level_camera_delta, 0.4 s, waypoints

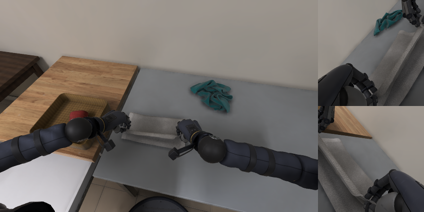R 94 566 284, -5 99 16, -27 -17 95, 2, tips 16 42 123, 21 58 126, 4 58 125, -12 52 122, -28 54 109. L -149 567 319, 10 98 14, -58 17 -80, 1, tips 16 -42 123, 21 -59 126, 4 -56 125, -12 -51 122, -28 -54 110. Base. Head 4 52. Camera 1448, 0 79 62, 100 0 0

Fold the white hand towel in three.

R504471521504502501498t500511496i499490496m500497499r500501500l500501500 L504470530503502498499t501489496i500510497m500504498r500500500l500500500 B500500500 E500499
